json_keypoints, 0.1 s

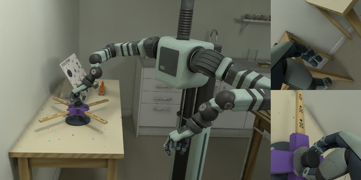R 480 -311 105, 1 1 -100, 95 -33 0, 30, tips 12 17 104, 20 60 105, 5 59 105, -9 35 48. L 302 320 116, -1 1 -100, -88 48 1, 34, tips 12 -16 104, 20 -63 106, 5 -63 105, -8 -34 56. Base. Camera 877 919 620, -50 -81 -31, -86 51 7
{"right": {"points": [479.8, -311.7, 224.7, 456.7, -302.9, 104.7, 504.1, -319.2, 104.8], "thumb": [12.2, 16.5, 104.4], "index": [19.8, 59.5, 105.3], "middle": [5.2, 58.9, 105.3], "ring": [-8.8, 34.9, 48.2]}, "left": {"points": [303.7, 319.2, 236.1, 278.2, 333.0, 116.5, 326.1, 307.1, 115.7], "thumb": [12.3, -15.8, 104.2], "index": [20.2, -62.9, 105.8], "middle": [4.8, -62.8, 105.5], "ring": [-8.0, -33.8, 55.6]}, "base": [0.0, 0.0, 0.000]}

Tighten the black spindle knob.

{"right": {"points": [479.7, -312.0, 224.2, 454.0, -310.6, 104.2, 505.8, -311.9, 104.3], "thumb": [11.9, 16.3, 104.5], "index": [19.9, 61.5, 105.3], "middle": [5.2, 60.9, 105.3], "ring": [-8.8, 34.6, 47.7]}, "left": {"points": [303.5, 318.5, 236.5, 277.7, 332.6, 116.9, 326.2, 306.3, 116.1], "thumb": [12.4, -15.6, 104.2], "ring": [-8.1, -33.8, 54.9]}, "base": [-0.1, 0.0, 0.000]}
